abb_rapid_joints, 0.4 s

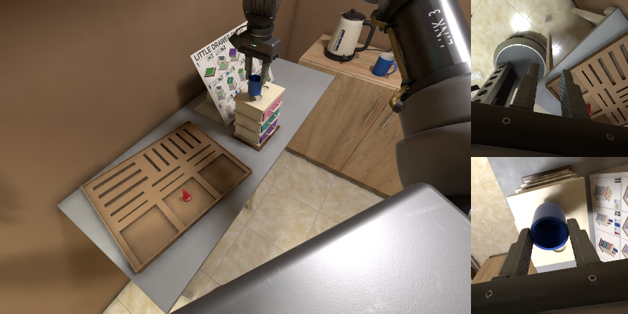R joints 118 25 -133 69 -71 35 12, 630 -338 269, -1 1 -100, 88 48 0, 43. L joints 151 52 -134 125 -78 32 -147, 399 384 348, 0 0 -100, 87 -50 0, 26. Torso joints 822. Base. Camera 118 -32 640, 55 -26 -79, -42 -91 0
T_ROB_R: MoveAbsJ [118.4,24.7,-133.0,69.4,-70.6,35.0,12.1], vmax, fine, tool0;
T_ROB_R: g_MoveTo 42.9;
T_ROB_L: MoveAbsJ [150.9,51.9,-133.7,125.2,-77.5,32.2,-147.0], vmax, fine, tool0;
T_ROB_L: g_MoveTo 25.8;
Set_torso [822.2];
Set_base [0.0,0.0,0.0];

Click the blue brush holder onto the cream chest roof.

T_ROB_R: MoveAbsJ [116.4,25.0,-133.4,68.4,-69.1,33.4,11.3], vmax, fine, tool0;
T_ROB_R: g_MoveTo 35.0;
T_ROB_L: MoveAbsJ [150.9,51.9,-133.8,125.2,-77.6,32.2,-147.0], vmax, fine, tool0;
